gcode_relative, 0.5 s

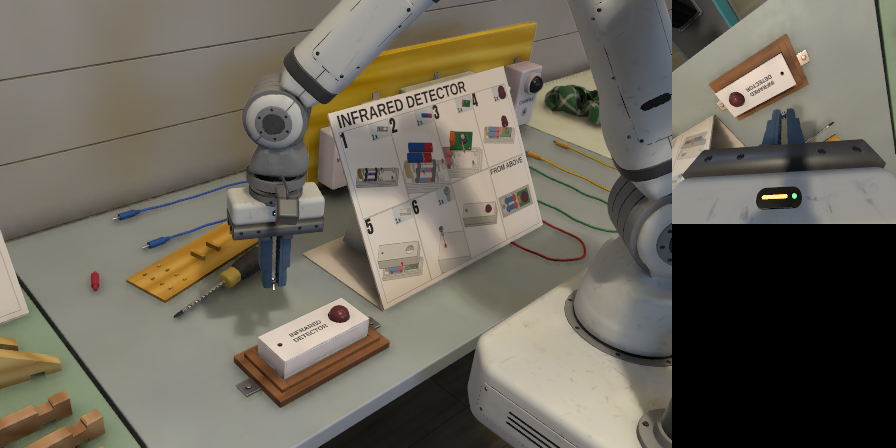R 386 331 120, 0 1 -100, 42 91 1, 8. Base. Camera -181 774 631, 62 -60 -51, -66 -74 6

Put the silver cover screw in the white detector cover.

G91 G1 X-34.1 Y17.5 Z-2.1 A0.2 B-0.6 C37.2 S0.2
